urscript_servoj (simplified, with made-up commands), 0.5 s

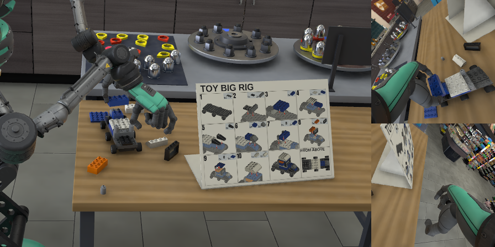R joints 38 44 -34 118 25 -97 59, 502 -222 204, 0 0 -100, 94 -35 0, 39, tips 15 10 115, 15 84 116, 6 43 74, -10 41 66, -21 39 59. L joints 90 48 -110 127 37 -82 108, 423 131 127, 1 0 -100, -95 -30 -1, 39, tips 15 -10 124, 14 -83 125, 7 -45 63, -10 -42 56, -22 -42 51. Torso joints 305. Base. Camera 350 -1650 969, 15 88 -46, 99 -12 8
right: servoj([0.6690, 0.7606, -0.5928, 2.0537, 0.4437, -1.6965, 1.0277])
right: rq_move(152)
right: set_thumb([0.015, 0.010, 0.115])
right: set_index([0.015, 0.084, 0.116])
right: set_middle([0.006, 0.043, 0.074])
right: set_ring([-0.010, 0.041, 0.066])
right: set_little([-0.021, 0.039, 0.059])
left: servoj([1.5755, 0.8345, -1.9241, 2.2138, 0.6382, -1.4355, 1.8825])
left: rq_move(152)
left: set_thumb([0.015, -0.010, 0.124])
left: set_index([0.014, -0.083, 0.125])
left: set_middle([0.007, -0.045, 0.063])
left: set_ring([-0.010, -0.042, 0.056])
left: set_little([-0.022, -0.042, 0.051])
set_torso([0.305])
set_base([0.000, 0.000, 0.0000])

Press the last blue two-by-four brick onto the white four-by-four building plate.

right: servoj([0.6681, 0.7607, -0.5926, 2.0540, 0.4439, -1.6957, 1.0282])
right: rq_move(151)
right: set_index([0.015, 0.084, 0.117])
right: set_middle([0.006, 0.043, 0.075])
right: set_ring([-0.010, 0.041, 0.065])
right: set_little([-0.021, 0.039, 0.058])
left: servoj([1.5285, 0.6508, -1.9228, 2.0866, 0.6120, -1.3902, 1.8692])
left: rq_move(192)
left: set_thumb([0.015, -0.034, 0.120])
left: set_index([0.017, -0.058, 0.121])
set_base([0.000, 0.000, -0.0002])
